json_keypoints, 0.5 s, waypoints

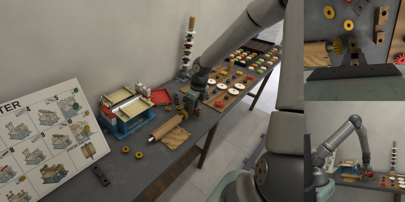R 405 -286 44, 0 0 -100, 0 -100 0, 19. Base. Camera 111 284 569, 55 -56 -62, -70 -72 2
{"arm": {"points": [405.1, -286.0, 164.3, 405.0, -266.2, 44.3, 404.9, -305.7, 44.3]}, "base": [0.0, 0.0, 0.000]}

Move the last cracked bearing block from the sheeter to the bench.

{"arm": {"points": [405.4, -286.5, 142.5, 405.3, -276.2, 22.5, 405.3, -296.7, 22.5]}, "base": [0.0, 0.1, 0.000]}
